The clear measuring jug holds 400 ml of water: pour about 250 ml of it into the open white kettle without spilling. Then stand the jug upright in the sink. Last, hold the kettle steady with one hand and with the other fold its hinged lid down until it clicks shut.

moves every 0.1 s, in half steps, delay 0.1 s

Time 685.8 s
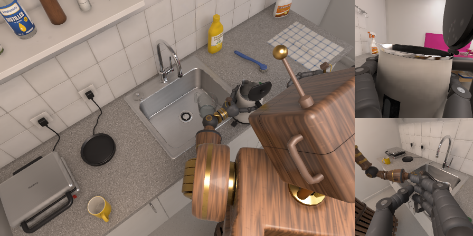C558 R599715414405531503504500600000t500492645i523502646m500506648r477502646e643745341 L568767442585488551551500414119t500568646i523435647m500431647r477424645e505762328

hold
hold
hold
hold
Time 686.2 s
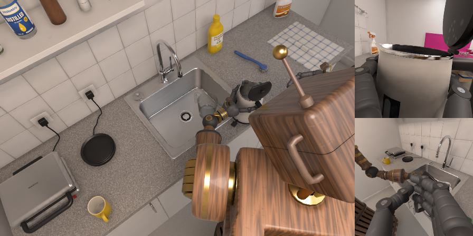C558 R599715414405531503504500600000t500492645i523502646m500506648r477502646e643745341 L568767442585488551551500414119t500568646i523435647m500431647r477424645e505762328

hold
hold
hold
hold
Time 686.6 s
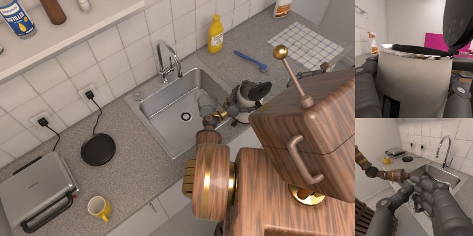C558 R599715414405531503504500600000t500492645i523502646m500506648r477502646e643745341 L568767442585488551551500414119t500568646i523435647m500431647r477424645e505762328

hold
hold
hold
hold
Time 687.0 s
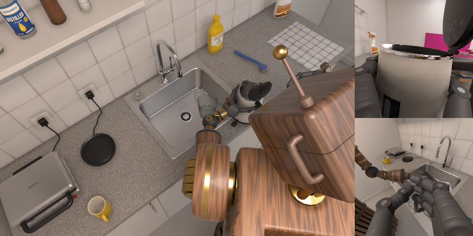C558 R599715414405531503504500600000t500492645i523502646m500506648r477502646e643745341 L568766442585488551551500414119t500568646i523435647m500431647r477424645e505762328

hold
hold
hold
hold
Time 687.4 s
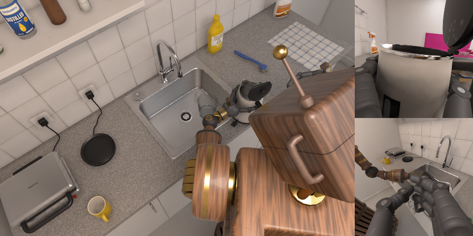C558 R599715414405531503504500600000t500492645i523502646m500506648r477502646e643745341 L568766442585488551551500414119t500568646i523435647m500431647r477424645e505762328

hold
hold
hold
hold
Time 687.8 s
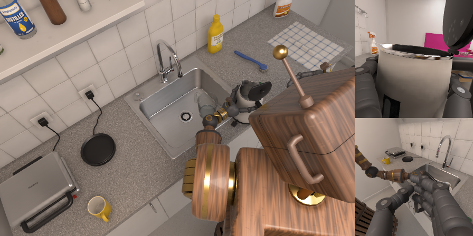C558 R599715414405531503504500600000t500492645i523502646m500506648r477502646e643745341 L568766442585488551551500414119t500568646i523435647m500431647r477424645e505762328

hold
hold
hold
hold
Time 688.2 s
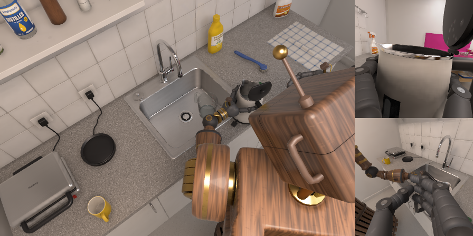C558 R599715414405531503504500600000t500492645i523502646m500506648r477502646e643745341 L568766442585488551551500414119t500568646i523435647m500431647r477424645e505762328

hold
hold
hold
hold
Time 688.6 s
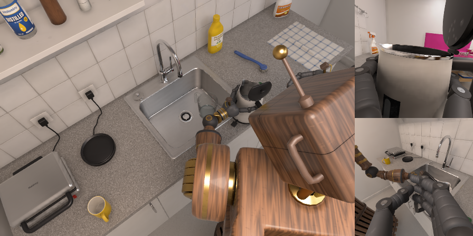C558 R599715414405531503504500600000t500492645i523502646m500506648r477502646e643745341 L568766442585488551551500414119t500568646i523435647m500431647r477424645e505762328

hold
hold
hold
hold
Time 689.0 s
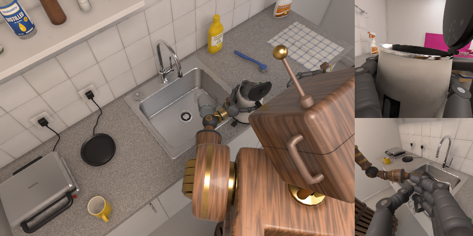C558 R599715414405531503504500600000t500492645i523502646m500506648r477502646e643745341 L568766442585488551551500414119t500568646i523435647m500431647r477424645e505762328

hold
hold
hold
hold
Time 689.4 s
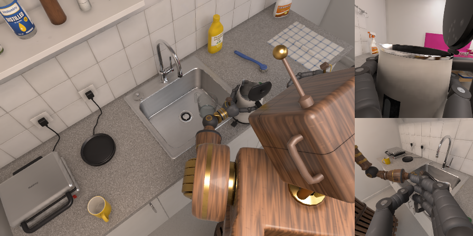C558 R599715414405531503504500600000t500492645i523502646m500506648r477502646e643745341 L568766442585488551551500414119t500568646i523435647m500431647r477424645e505762328

hold
hold
hold
hold
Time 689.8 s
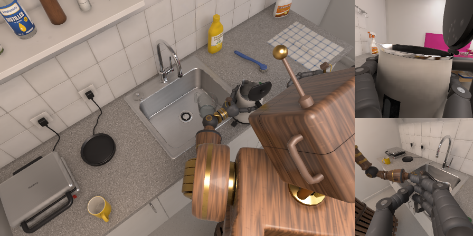C558 R599715414405531503504500600000t500492645i523502646m500506648r477502646e643745341 L568766442585488551551500414119t500568646i523435647m500431647r477424645e505762328

hold
hold
hold
hold
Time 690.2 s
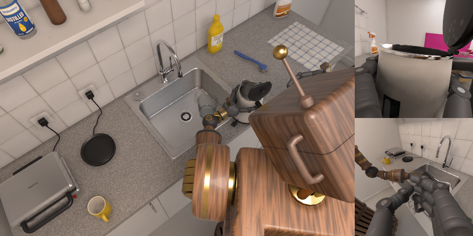C558 R599715414405531503504500600000t500492645i523502646m500506648r477502646e643745341 L568766442585488551551500414119t500568646i523435647m500431647r477424645e505762328

hold
hold
hold
hold
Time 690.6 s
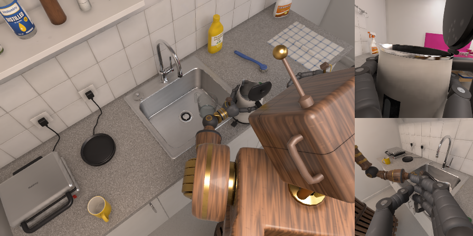C558 R599715414405531503504500600000t500492645i523502646m500506648r477502646e643745341 L568766442585488551551500414119t500568646i523435647m500431647r477424645e505762328

hold
hold
hold
hold
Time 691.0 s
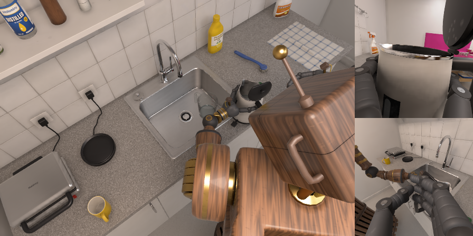C558 R599715414405531503504500600000t500492645i523502646m500506648r477502646e643745341 L568766442585488551551500414119t500568646i523435647m500431647r477424645e505762328

R494502500
R489508503
R480518504
R472524504
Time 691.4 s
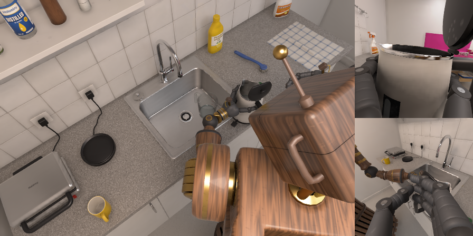C558 R597716415405531503504500600000t500492645i523502646m500506648r477502646e642745342 L568766442585488551551500414119t500568646i523435647m500431647r477424645e505762328

R463532505
R459538506
R456542506
R457540509500498500500
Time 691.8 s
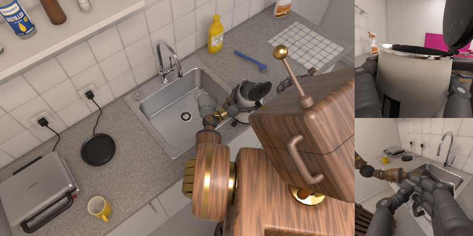C558 R590724416405531503503500600000t500492645i523502646m500506648r477502646e634748340 L568766442585488551551500414119t500568646i523435647m500431647r477424645e505762328

R458524519
R463508531
R468492544
R473484551500500497500
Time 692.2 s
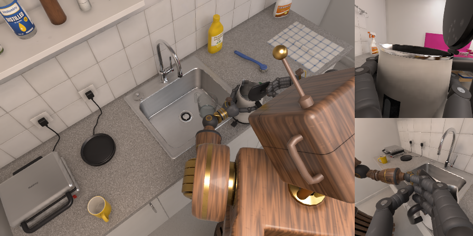C558 R581729421405531502502500600000t500492645i523502646m500506648r477502646e626747342 L568766442585488551551500414119t500568646i523435647m500431647r477424645e505762328

R476486554501500493500
R476494554501502487500
R474504552501502484500
R473512551501500482500
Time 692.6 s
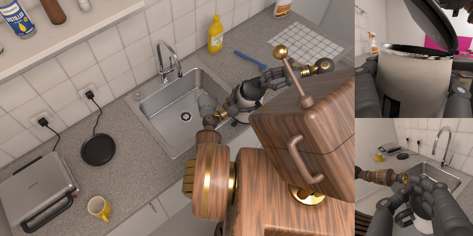C558 R576727433407537502502500600000t500492645i523502646m500506648r477502646e621739352 L568766442585488551551500414119t500568646i523435647m500431647r477424645e505762328

R474522549500500479500
R475530545500502479500
R478534536501502482500
R483534528499502483500
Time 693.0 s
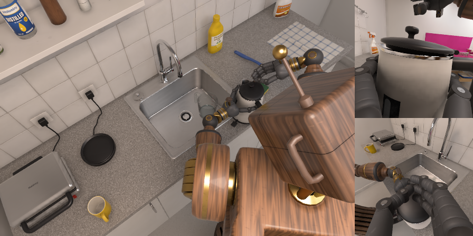C558 R571733444413550502502500600000t500492645i523502646m500506648r477502646e617730360 L568766442585488551551500414119t500568646i523435647m500431647r477424645e505762328

R487530520499502486500
R489526515501500490500
R493518507501500493500
R497510503500500494500t500503498i500499499m500494498r500499499
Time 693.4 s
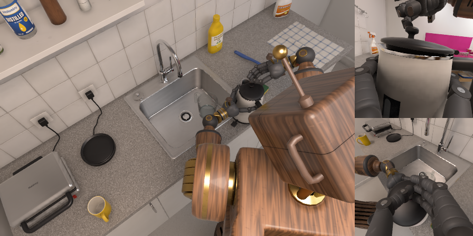C558 R569740448418557502502500600000t500492645i523502646m500506648r477502646e614726363 L568766442585488551551500414119t500568646i523435647m500431647r477424645e505762328

R497504500
Rt500503499i500499500r500499500
Rm500495498r500499500
hold
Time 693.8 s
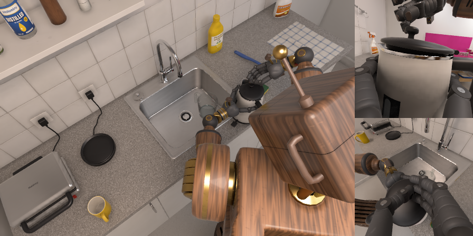C558 R569741448419558502502500600000t500492645i523501646m500505648r477502646e613725364 L568766442585488551551500414119t500568646i523435647m500431647r477424645e505762328

R499500499
R497504500
R497510500
R499512499
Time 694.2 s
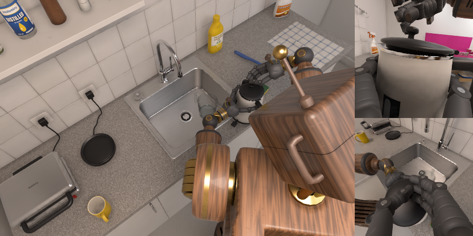C558 R569741448419559502502500600000t500492645i523501646m500505648r477502646e613725364 L568766442585488551551500414119t500568646i523435647m500431647r477424645e505762328

R499512499
R499510499t500502498m500496498
R499514499t500506497i500497499m500493498r500497499
R500518500t500507496m500493497r500496498
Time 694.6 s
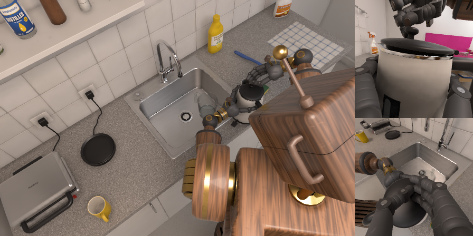C558 R569743448419558502502500600000t500492644i523501646m500506648r477502646e613726363 L568766442585488551551500414119t500568646i523435647m500431647r477424645e505762328

R501520499t500508497m500492497
R501522499t500509496i500498498m500491496r500496498
R503524500
R504528498t500509496i500498499m500490496r500495498
